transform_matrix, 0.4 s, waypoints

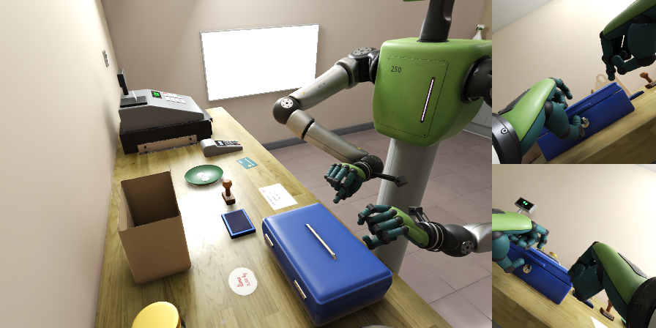R 484 90 87, 87 19 -46, 45 9 89, 0, tips 21 44 81, 18 46 124, 6 44 75, -10 41 66, -22 38 60. L 518 192 68, 83 -43 -35, -31 16 -94, 24, tips 16 -20 107, 16 -74 108, 6 -44 74, -10 -40 66, -22 -39 60. Camera 959 479 513, -43 -77 -48, -86 51 -5
right matrix: -0.214 0.451 0.867 0.484 0.977 0.094 0.193 0.090 0.006 0.888 -0.460 0.087; gripper: 0.000; thumb: 0.021 0.044 0.081; index: 0.018 0.046 0.124; middle: 0.006 0.044 0.075; ring: -0.010 0.041 0.066; little: -0.022 0.038 0.060
left matrix: -0.461 -0.306 0.833 0.518 -0.887 0.161 -0.432 0.192 -0.002 -0.938 -0.346 0.068; gripper: 0.024; thumb: 0.016 -0.020 0.107; index: 0.016 -0.074 0.108; middle: 0.006 -0.044 0.074; ring: -0.010 -0.040 0.066; little: -0.022 -0.039 0.060

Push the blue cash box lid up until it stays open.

right matrix: -0.214 0.450 0.867 0.495 0.977 0.094 0.193 0.088 0.006 0.888 -0.460 0.082; thumb: 0.022 0.045 0.081; index: 0.017 0.048 0.124; middle: 0.006 0.043 0.075
left matrix: -0.462 -0.305 0.833 0.542 -0.887 0.161 -0.433 0.189 -0.002 -0.939 -0.345 0.061; gripper: 0.025; ring: -0.010 -0.040 0.067; little: -0.020 -0.039 0.060
